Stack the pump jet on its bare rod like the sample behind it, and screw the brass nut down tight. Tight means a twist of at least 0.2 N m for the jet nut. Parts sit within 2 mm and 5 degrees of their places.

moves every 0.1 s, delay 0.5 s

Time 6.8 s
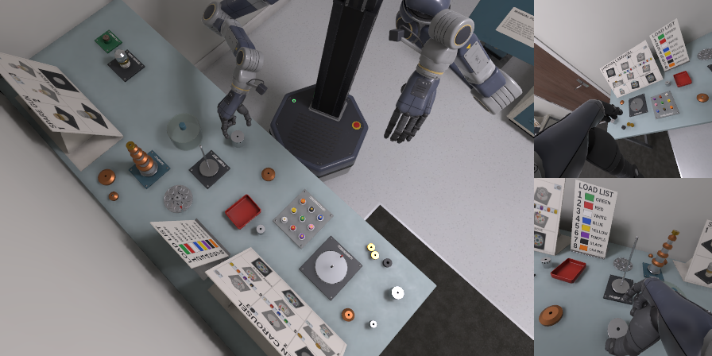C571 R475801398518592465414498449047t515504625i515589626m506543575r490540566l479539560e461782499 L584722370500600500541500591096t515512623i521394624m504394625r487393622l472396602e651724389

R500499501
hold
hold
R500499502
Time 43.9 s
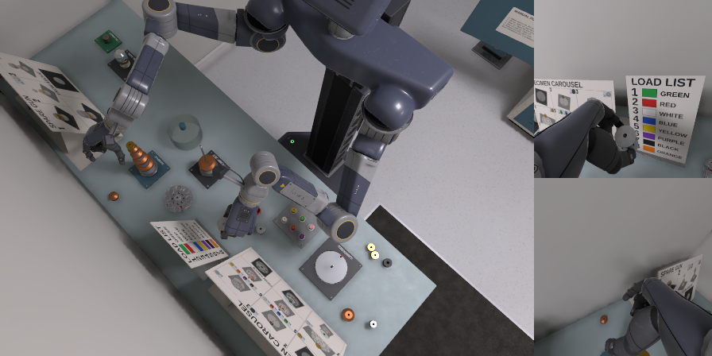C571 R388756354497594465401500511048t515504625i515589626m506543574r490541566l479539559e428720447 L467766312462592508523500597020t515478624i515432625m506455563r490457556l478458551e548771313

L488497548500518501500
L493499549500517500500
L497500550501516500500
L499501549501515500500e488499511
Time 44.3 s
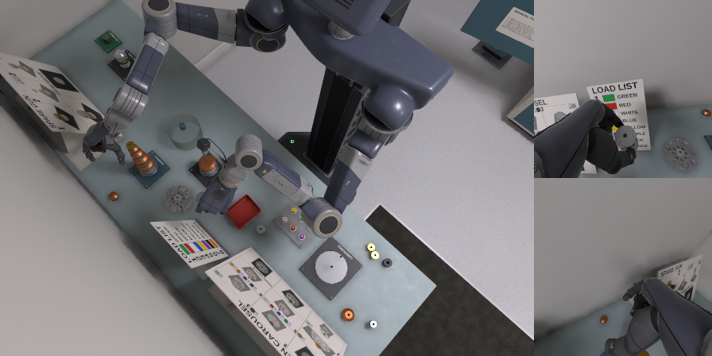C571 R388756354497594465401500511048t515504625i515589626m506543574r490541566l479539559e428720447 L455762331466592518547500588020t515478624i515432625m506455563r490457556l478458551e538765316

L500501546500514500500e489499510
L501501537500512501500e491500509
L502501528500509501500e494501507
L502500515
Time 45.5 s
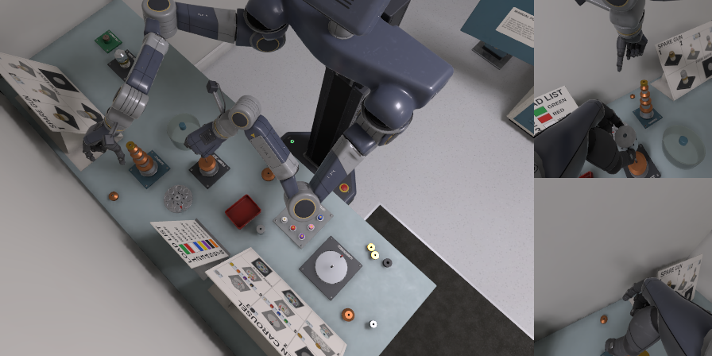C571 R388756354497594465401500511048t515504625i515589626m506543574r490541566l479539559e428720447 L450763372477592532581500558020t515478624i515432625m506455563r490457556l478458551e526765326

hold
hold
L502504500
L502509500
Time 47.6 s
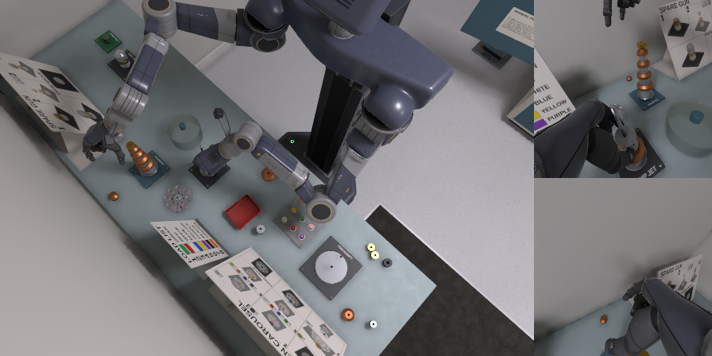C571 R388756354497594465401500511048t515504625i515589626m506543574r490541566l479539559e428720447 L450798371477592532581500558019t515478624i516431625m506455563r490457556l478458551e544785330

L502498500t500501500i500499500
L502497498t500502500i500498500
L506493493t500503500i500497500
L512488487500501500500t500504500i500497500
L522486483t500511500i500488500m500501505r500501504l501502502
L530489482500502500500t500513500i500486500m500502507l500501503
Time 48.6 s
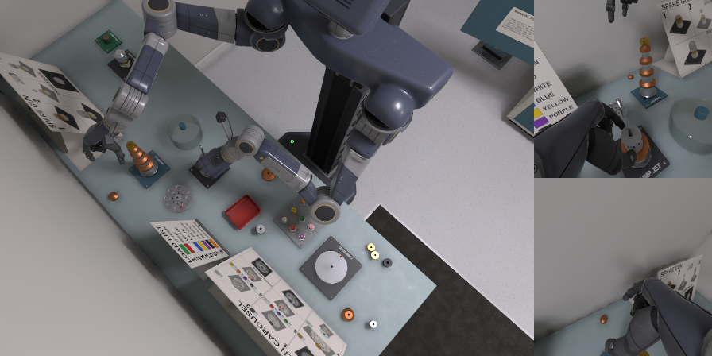C571 R388756354497594465401500511048t515504625i515589626m506543574r490541566l479539559e428720447 L454796367477592532582500557026t515482624i516427626m506455563r490457556l478458551e549786328

L538517504499509499500r500500502e545519530
L534516503499508499500i499499500r500500502e541515532
L532516503499508500500r500500502l501500501e542501509
L533519503499508500500l501500501e546483482
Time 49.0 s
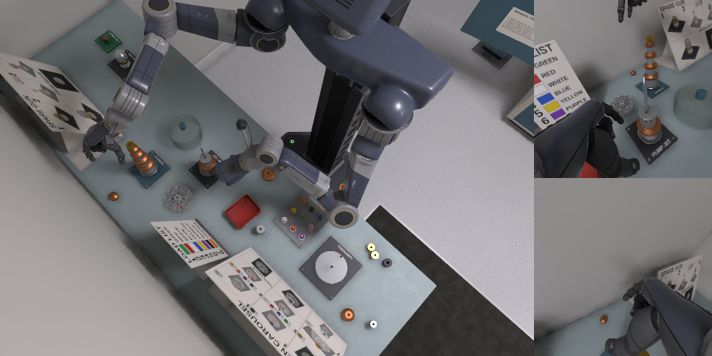C571 R388756354497594465401500511048t515504625i515589626m506543574r490541566l479539559e428720447 L471797363481592533587500550043t515494624i516414626m506457572r490460563l478461557e567793329

L533522502500508499500
L529520502500507499500
L521515503500505499500
L511507502500503499500
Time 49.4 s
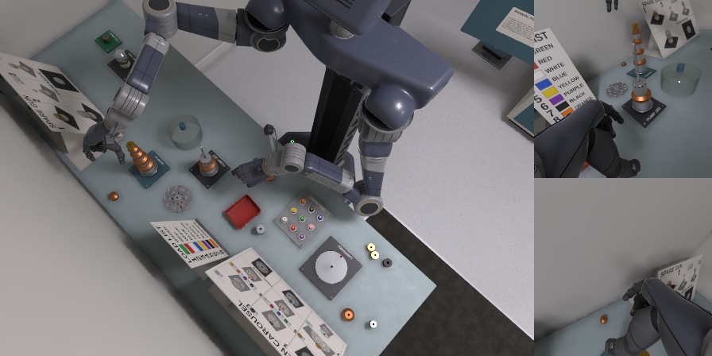C571 R388756354497594465401500511048t515504625i515589626m506543574r490541566l479539559e428720447 L487804365485593535592501538044t515494624i515413626m506456574r490459565l478460558e587798340

hold
L500500500
hold
hold
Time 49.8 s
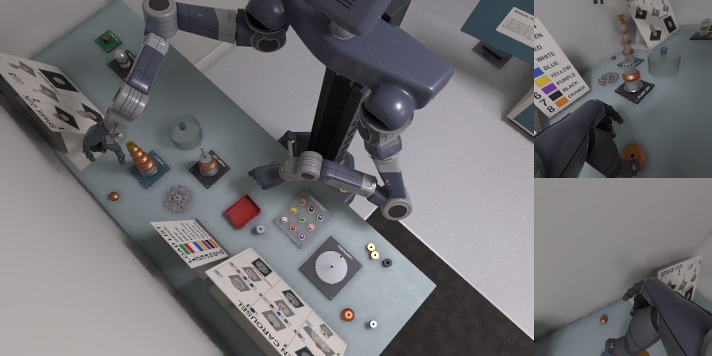C571 R388756354497594465401500511048t515504625i515589626m506543574r490541566l479539559e428720446 L500813365489593535596501528045t515494624i515413626m506456574r490459566l479461559e604789332

L502509502501500500500t499497500i500501500
L503518502t500496500i501502500
L503518501t500489500i501510500m500500498r500500498l500500499
L502514501t500498500i500502500m500500501r500501500l500500501
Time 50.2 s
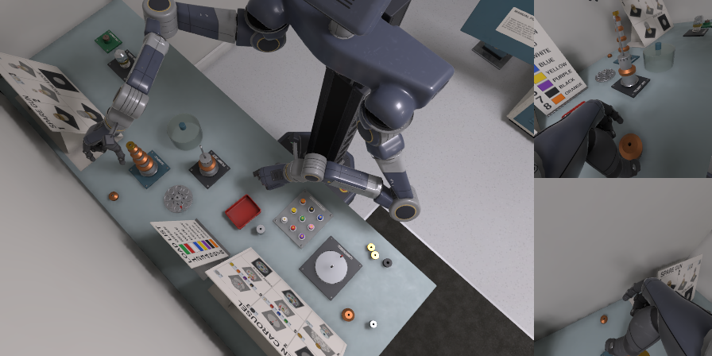C571 R388756354497594465401500511048t515504625i515589626m506543574r490541566l479539559e428720446 L502814366490593536596500526045t515494624i515413626m506456574r490459566l479461559e605788332

L501508501t500489499i500510499m500500499r500500498l500500499
Lt500504500i500497500m500500501r500500501l500500501
Lt499504500i500497500
Lt499507500i500493500
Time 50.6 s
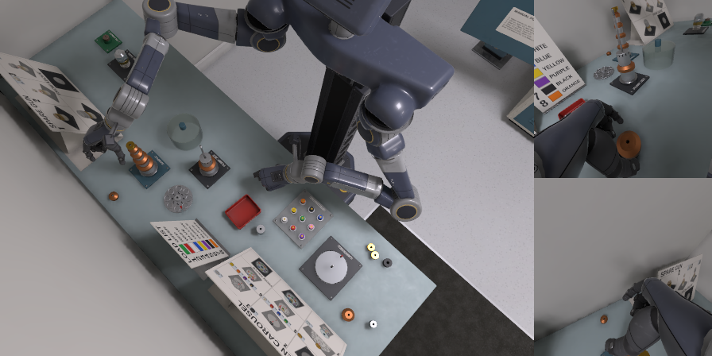C571 R388756354497594465401500511048t515504625i515589626m506543574r490541566l479539559e428720446 L502819366491593536596499526041t515492624i515414626m506456574r490459566l479461559e607787332

Li499495500
Lt499497501i500503500
L501501500t499495500
L501500500t499494500
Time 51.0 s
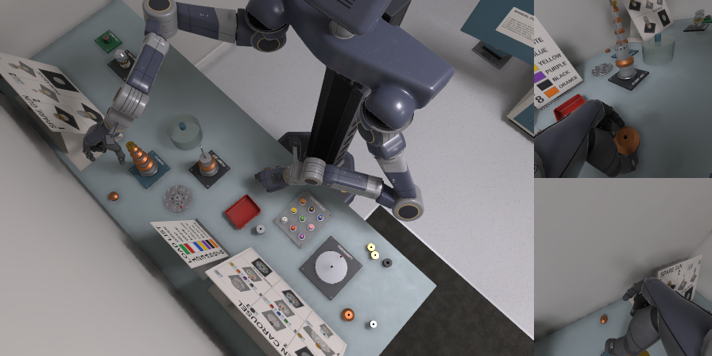C571 R388756354496594465401500511048t515504625i515589626m506543574r490541566l479539559e428720446 L503822366490593537596500526032t516486624i515420625m506456574r490460565l478461559e608787332

L501499501i500505500
L501499501t499496500i500505500
Lt499497500i499505500
Lt500497500i500505500
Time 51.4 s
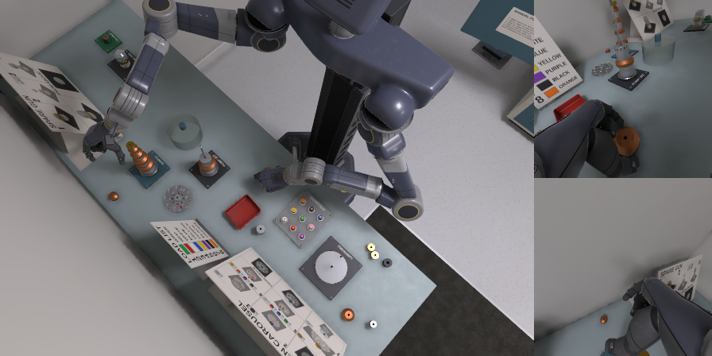C571 R388756354497594465401500511048t515504625i515589626m506543574r490541566l479539559e428720446 L502822366490593537596500526038t516489624i515417626m506456574r490460566l478461560e607787332

L501500500i500503500
Lt500491499i501510498m500500498r500500498l501500498
Lt501484498i502516497m500500497r500500497
L501500501t501483497i502517496m500500497l501500497
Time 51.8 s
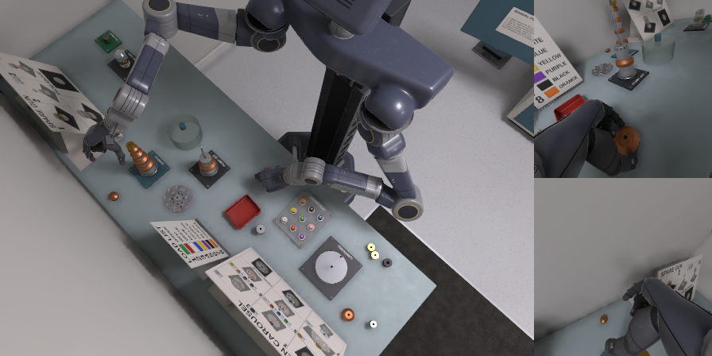C571 R388756354497594465401500511048t515504625i515589626m506543574r490541566l479539559e428720446 L502822366491593536596500526029t515484624i515423626m506456574r490460566l478461560e607787332

Lt501481497i502517497m500500497r500500497
Lm500500497r500500497l501500498e497491485
Lm500500497l500500498e492480469
Lm500500497r500500497l500500498e488474463
Le486472464
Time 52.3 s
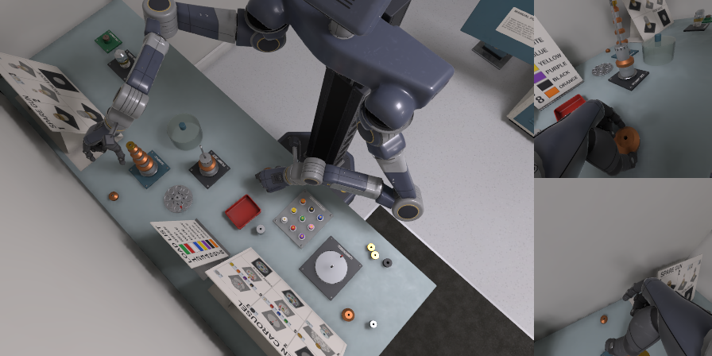C571 R388756354497594465401500511048t515504625i515589626m506543574r490541566l479539559e428720446 L503822366491593536596499526027t515483624i515426625m506456571r490460564l479460557e607787332

Li502518496m500500497r500499497l500499498e484472467
Le481471470
L501500501m500500497r500499498l500499498e479470473
Le478470476
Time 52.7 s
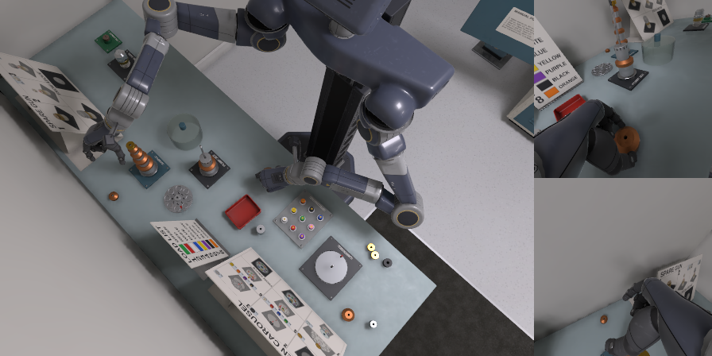C571 R388756354497594465401500511048t515504625i515589626m506543574r490541566l479539559e428720446 L503822366491593536596499526027t515483624i515425625m506456568r490460561l479460555e604780321

Lm500499498r500499498l500499498e483478484
hold
hold
L500489501r499499499
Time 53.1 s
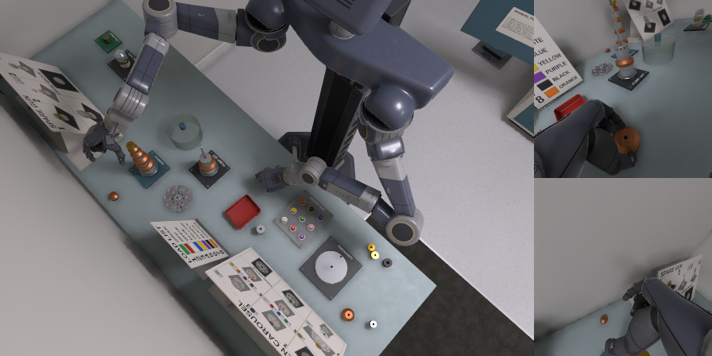C571 R388756354497594465401500511048t515504625i515589626m506543574r490541566l479539559e428720446 L502822366490593536596500526027t515483624i515426625m506456565r490459558l478459553e596767307

L498476501500499500500e492487492
L490466502500496500500e482489492
L480460503500493500500e471495493
L474458503500491500500e461498495
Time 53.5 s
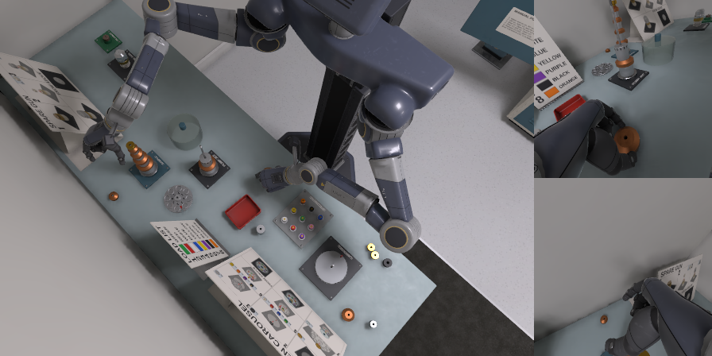C571 R388756354497594465401500511048t515504625i515589626m506543574r490541566l479539559e428720447 L502822366490593536596500527027t515483624i515426625m506455563r490458556l478458551e592761303

L471458504500490500500e453497497
L470458504500490500500e449492499
L470459504500490501500e449487503
L469459504500490501500e450482505
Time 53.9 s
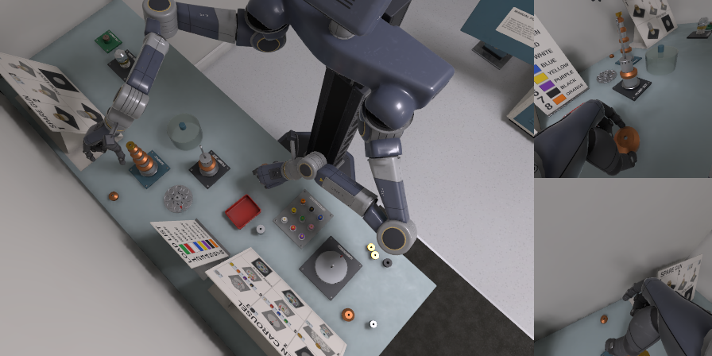C571 R388756354496594465401500511048t515504625i515589626m506543574r490541566l479539559e428720447 L497808366488593536595500532027t515483624i515426625m506455563r490458556l478458551e584757300

L468459504500491500500e452478507
L466461504499491500500e454476510
L464464504499490501500e457477514
L461470505500489501500e460480517
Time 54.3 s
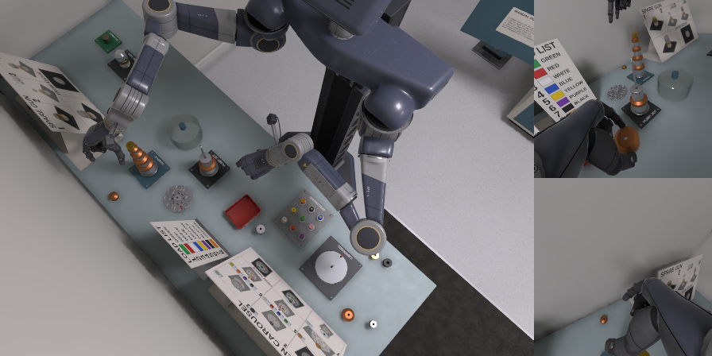C571 R388756354497594465401500511048t515504625i515589626m506543574r490541566l479539559e428720446 L483789368483593534589500546027t515483624i515426625m506455563r489458556l478458551e562754300

L460478505500488500500e462484521
L466488504500490500500e470488520
L474497503500492501500e480493515
L487500501500495501500
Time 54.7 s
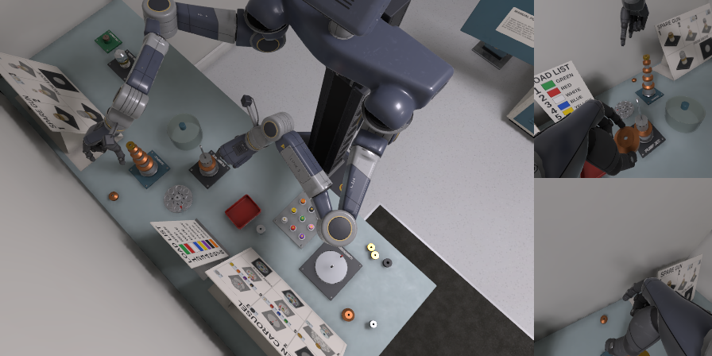C571 R388756354496594465401500511048t515504625i515589626m506543574r490541566l479539559e428720447 L470774369479593531582500557027t515483624i515426625m506455563r489458556l478458551e546746303

hold
L502499499
hold
hold
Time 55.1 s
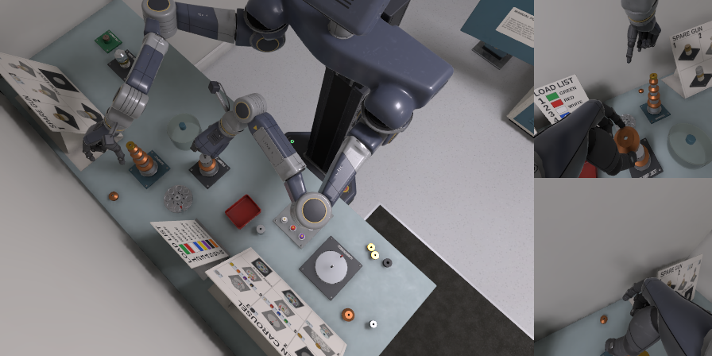C571 R388757354497594465401500511048t515504625i515589626m506543574r490541566l479539559e428720447 L452766371474593527571499571027t515483624i515426625m506455563r489458556l478458551e527738314

hold
L501506500t503481496r500499500
L501513499
L502514499
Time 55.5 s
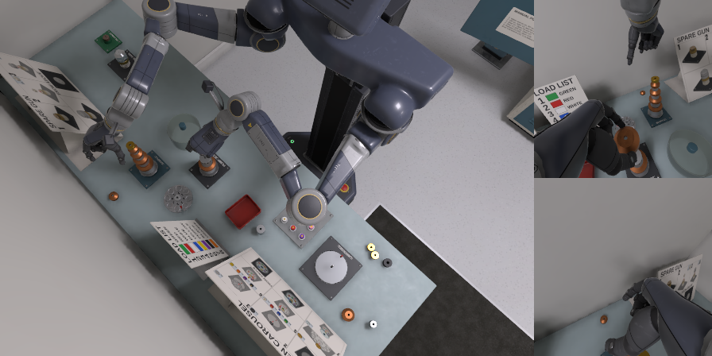C571 R388756354497594465401500511048t515504625i515589626m506543574r490541566l479539559e428720447 L451766371473593527570500572027t515483624i515426625m506455563r489458556l478458551e526738314

L502512500
L502511500
L502513500
L501521500e503509500
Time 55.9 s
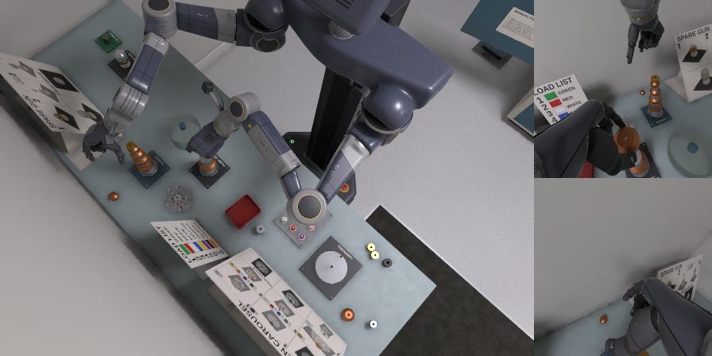C571 R388756354497594465401500511048t515504625i515589626m506543574r490541566l479539559e428720447 L450769371473593526570500572027t516482624i515425625m506455563r490457556l478458551e527739314

L501529500e505512499
L501534500e506516499
L501536500
L501530500t501482497
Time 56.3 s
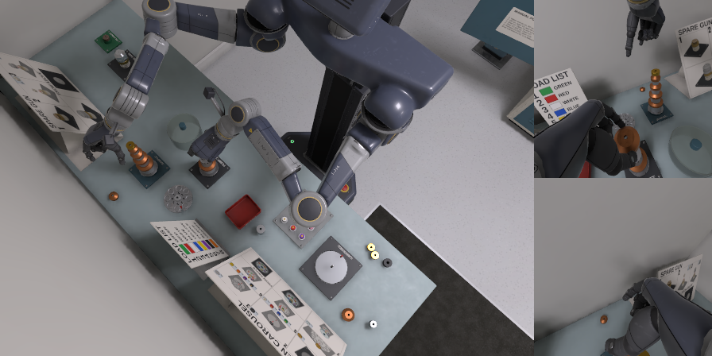C571 R388756354497594465401500511048t515504625i515589626m506543574r490541566l479539559e428720447 L450775371473593526570500572027t516482624i515425625m506455563r490457556l478458551e528743314

L502521500
L502511500
hold
L501501500499500500500
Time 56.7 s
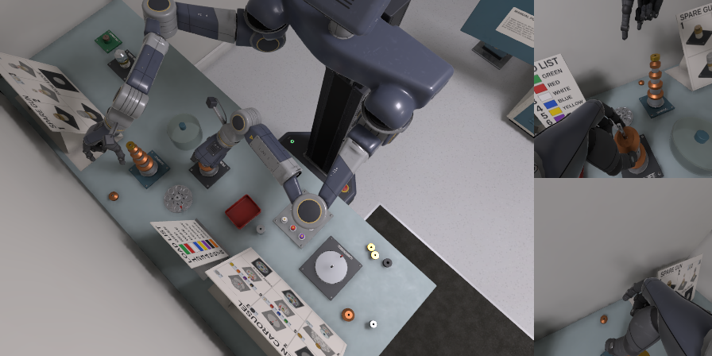C571 R388757354497594465401500511048t515504625i515589626m506543574r490541566l479539559e428720447 L450790371473593527570500572027t516483624i515426625m506455563r490457556l478458551e530750314

L501501500
Lt501486498i501513498
Lt500495500i500504500
L501500500t500501500i500499500
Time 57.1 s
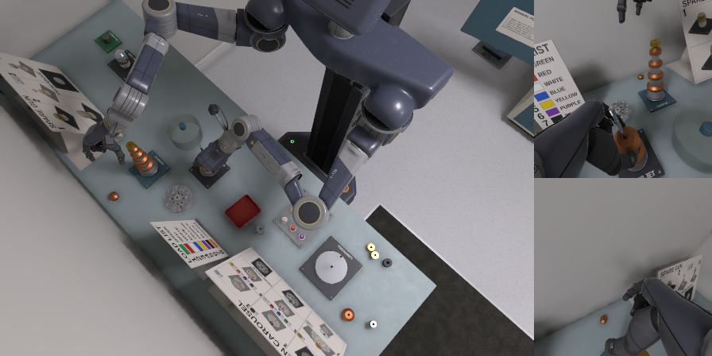C571 R388756354497594465401500511048t515504625i515589626m506543574r490541566l479539559e428720447 L450796371473593527570500572027t516483624i515426625m506455563r490457556l478458551e531753315

L502499500t500502500i500498500
L503498499t500503500i500497500
L508493493t500504500i500496500e507495492
L515487487t500507500i500492500m500501505r500502503l500502504e514492486
L523485479t499505500m500502507r500501503l500501503e524493481
L528488472500498500500t499503500i500496500m500502508r500502507l501502506e532497479
L530498467500495500500m500500506r500501504e537501480
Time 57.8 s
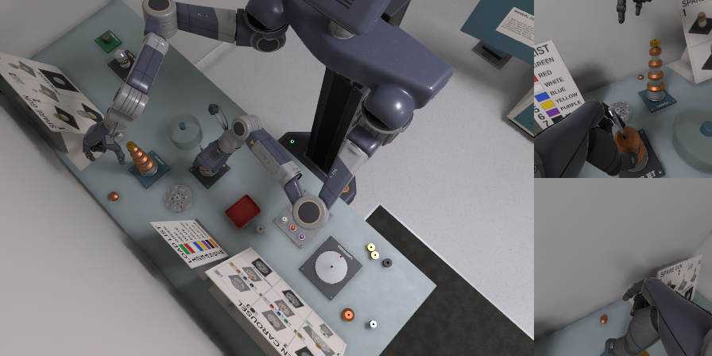C571 R388757354497594465401500511048t515504625i515589626m506543574r490541566l479539559e428720447 L450796371473593526570500572031t516485625i515424626m506455563r490457556l478458551e531753314

L531507464500493499500m500499504l500500503e540505483
L531511464500493499500t500499500m500499503r500500502l500500502e544506485
L531513464500493500500r500500502e546507489
L531514464500493500500e546504492
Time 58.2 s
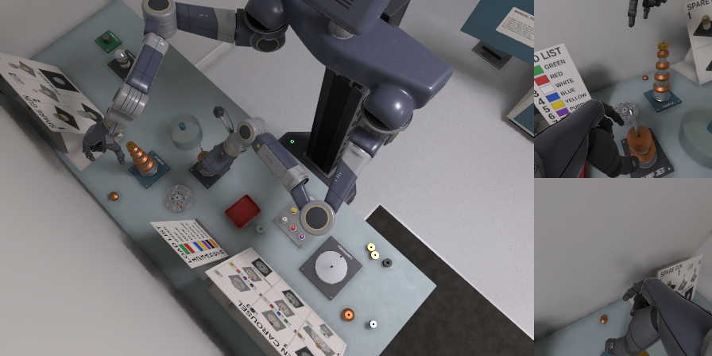C571 R388756354497594465401500511048t515504625i515589626m506543574r490541566l479539559e428720447 L458791363473593525569501572039t516491625i515416626m506457568r490458559l478460554e541751307

L530515464499493499500r500500502l501500501e545504495
L530516464499493499500l501500501e545504499
L529518465500492499500e545503501
L528519466500492500500e542502504
